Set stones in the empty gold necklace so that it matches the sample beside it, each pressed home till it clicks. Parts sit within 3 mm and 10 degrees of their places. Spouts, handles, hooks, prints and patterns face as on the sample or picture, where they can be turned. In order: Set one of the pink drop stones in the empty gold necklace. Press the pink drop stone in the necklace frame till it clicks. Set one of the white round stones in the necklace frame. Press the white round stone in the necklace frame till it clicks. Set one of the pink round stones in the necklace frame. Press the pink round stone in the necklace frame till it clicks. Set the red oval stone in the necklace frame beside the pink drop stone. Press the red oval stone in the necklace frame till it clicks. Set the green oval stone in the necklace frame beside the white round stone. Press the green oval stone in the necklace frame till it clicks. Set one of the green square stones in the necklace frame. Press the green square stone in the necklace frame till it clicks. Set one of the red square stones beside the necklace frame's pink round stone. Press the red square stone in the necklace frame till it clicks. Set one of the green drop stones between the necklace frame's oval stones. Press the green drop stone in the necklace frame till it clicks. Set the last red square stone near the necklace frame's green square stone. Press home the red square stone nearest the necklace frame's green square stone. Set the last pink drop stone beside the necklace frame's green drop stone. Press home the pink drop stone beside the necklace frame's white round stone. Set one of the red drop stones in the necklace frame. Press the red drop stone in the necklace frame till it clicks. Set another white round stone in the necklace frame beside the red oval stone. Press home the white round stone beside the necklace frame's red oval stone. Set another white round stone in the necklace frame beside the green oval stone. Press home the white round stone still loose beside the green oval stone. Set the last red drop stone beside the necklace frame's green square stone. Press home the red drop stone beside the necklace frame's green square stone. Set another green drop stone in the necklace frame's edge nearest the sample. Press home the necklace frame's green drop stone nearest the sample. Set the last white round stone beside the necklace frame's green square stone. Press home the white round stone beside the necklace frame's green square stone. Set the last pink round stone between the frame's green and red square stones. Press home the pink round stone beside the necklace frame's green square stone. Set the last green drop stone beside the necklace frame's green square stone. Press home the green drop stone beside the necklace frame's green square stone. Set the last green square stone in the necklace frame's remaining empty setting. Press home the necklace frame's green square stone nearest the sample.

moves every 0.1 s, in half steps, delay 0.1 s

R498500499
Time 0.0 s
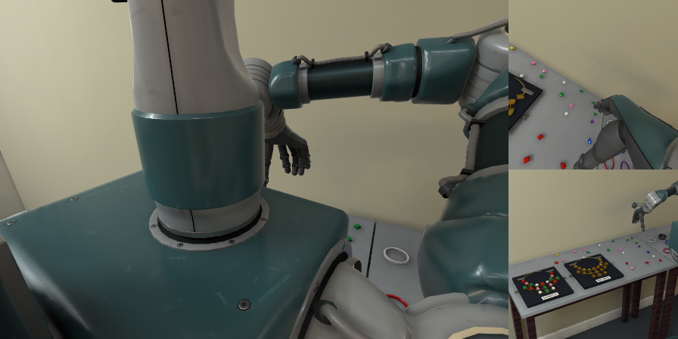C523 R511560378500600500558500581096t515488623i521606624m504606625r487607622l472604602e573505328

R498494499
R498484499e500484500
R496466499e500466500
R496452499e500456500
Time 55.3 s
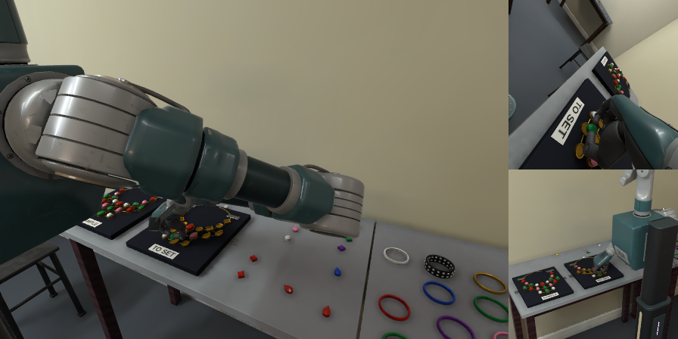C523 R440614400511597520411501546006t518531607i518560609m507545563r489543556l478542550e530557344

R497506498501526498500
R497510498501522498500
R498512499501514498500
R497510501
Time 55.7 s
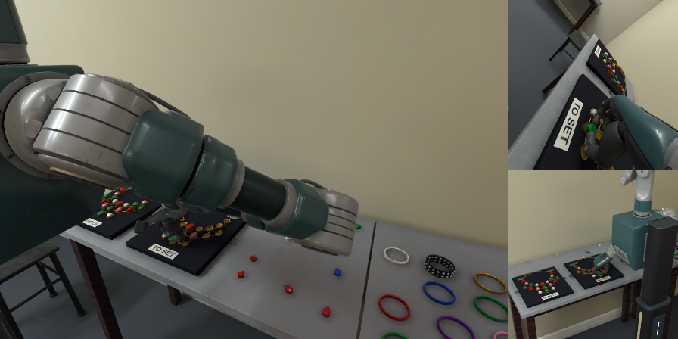C523 R440616399515597518420501560006t518531607i518560609m507545563r489543556l478542550e527563342

R497506501
hold
hold
hold
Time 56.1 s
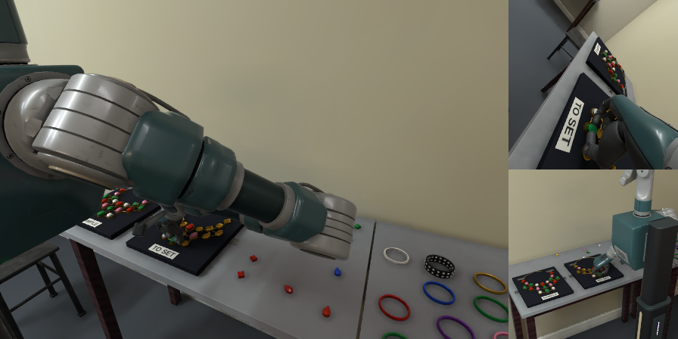C523 R440617399515597518421501561006t518531607i518560609m507545563r489543556l478542550e526565341

R498502499t499502498i500496498
Rt501500500i500499500
Rt500498501i500501500
Rt500496501i500502500
Rt500496500i500503499
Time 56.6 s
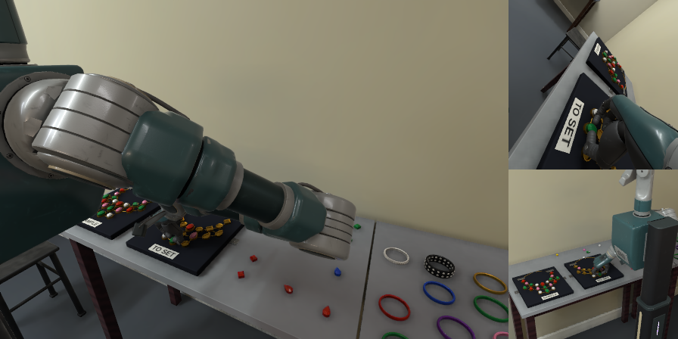C523 R440617399515597519421501561006t518531607i518561609m507545563r489543556l478542550e526565341

Rt500497500i500503500
R497494501499500502500t499496500i499508500m500499504r500500503l501498503
R497486501498500503500t499498500i499508500m500498507r500499504l500499503
R492484504498498506500i499505499m500499509r500498507l501498506
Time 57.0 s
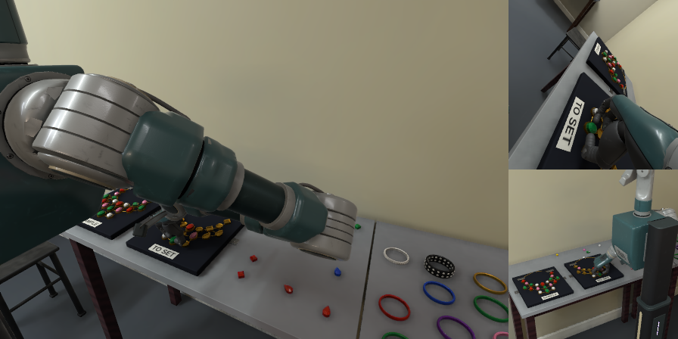C523 R440617399515597518421501561013t518527607i518565608m507544564r489543556l478542551e526564341

R486488510499498512500i500500499l500499503
R480496515498500513500i500498500m499501504r500500504
R478502519498500511500r500500502l500500502
R482506512m500500502r500500502
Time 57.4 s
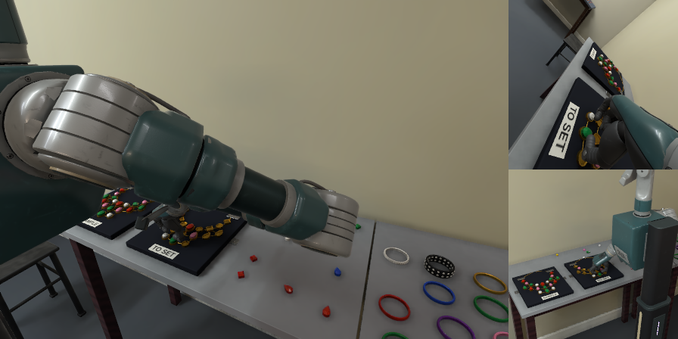C523 R438615401508598517421496561016t517525607i517569608m507543573r490541563l478540556e527563342

R492510504501500503500m500500501e501498503
R497514498r500500502l501500502
R499518497
R498522499
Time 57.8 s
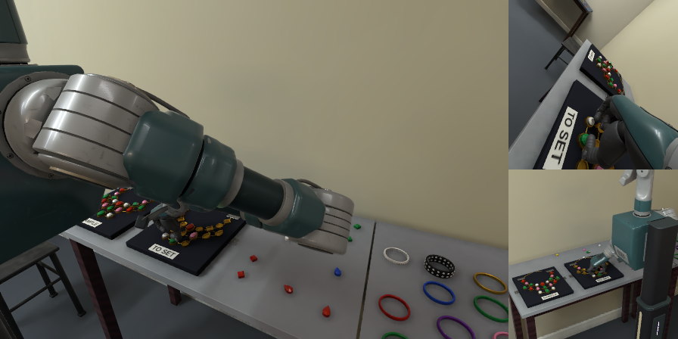C523 R436616403505598517421494561015t517526606i517568608m506543574r490541565l478540558e526564343

R499522502l500499501
R500522500
R500522500
Rt502498504
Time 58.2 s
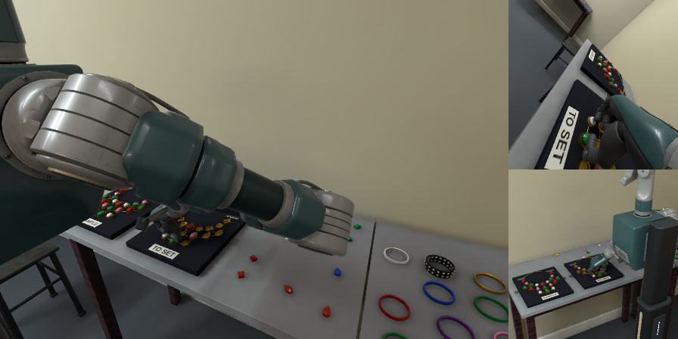C523 R436617403505598517421494561014t516527604i517568607m506544574r490541566l478539560e525564343

hold
R498518499t502497504i500500501
R498500499
R503480499500502500500t503497505
R527476504500512500500t503496504
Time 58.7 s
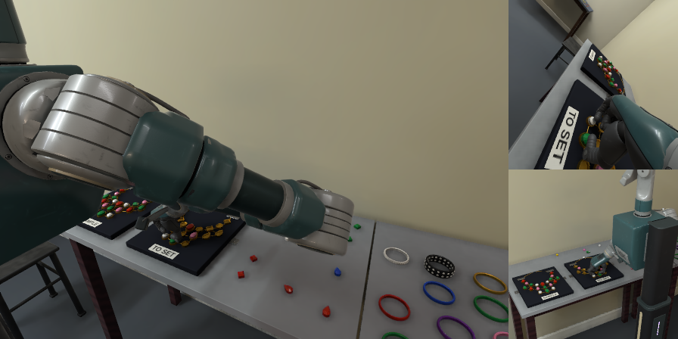C523 R436616403505599516421494561014t516527605i517568608m506544574r490541566l478539560e525564344

R557480505500524500500t500499500
R593494510497538501500t499501498
R615498513496546502500
R627500516496552502500
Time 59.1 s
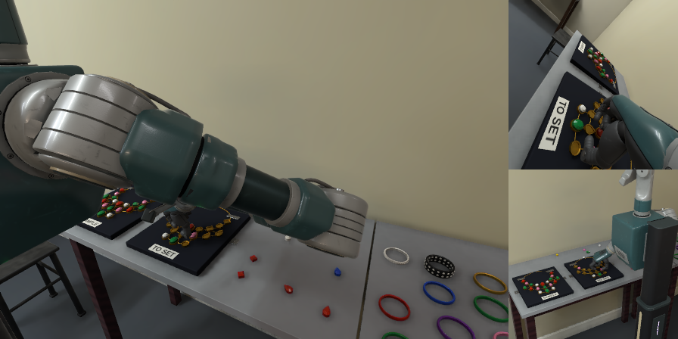C523 R446613404507599514431495572017t518524608i517569608m506544574r490541566l478539560e530561337

R630500516496554502500t499501499e529462433
R627500516496554502500
R629498517497552501500
R628500514498552503500
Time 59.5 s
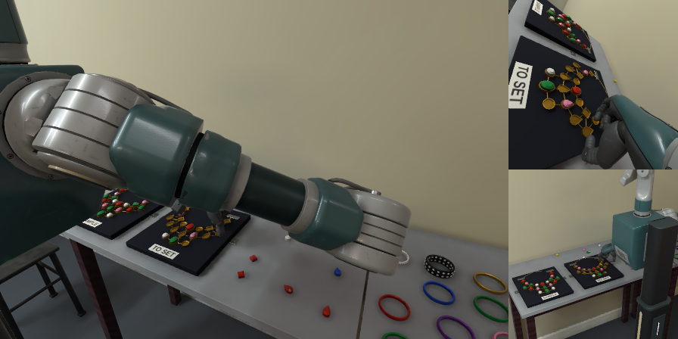C523 R473613407509599508462496592016t517525607i517569608m506544574r490541566l478539560e536554323

R630500516498554503500
R628500514498554503500
R628500514498552503500
R628500514498552503500e507478486
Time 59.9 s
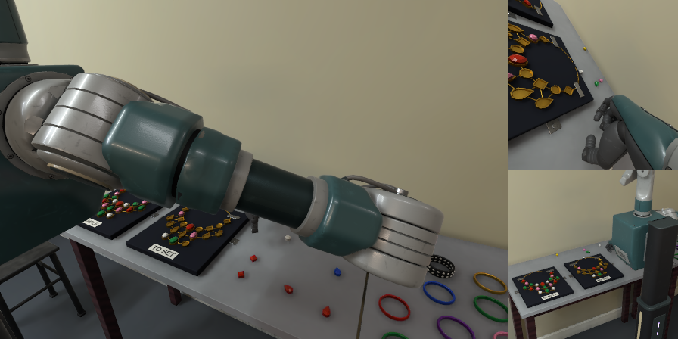C523 R499613410509600503498498600016t517525606i517569608m506544574r490541566l478539560e538549315

R628498514499552502500e506482495
R625496515501552503500e504488501
R626498513501554503500
R628498514501554503500
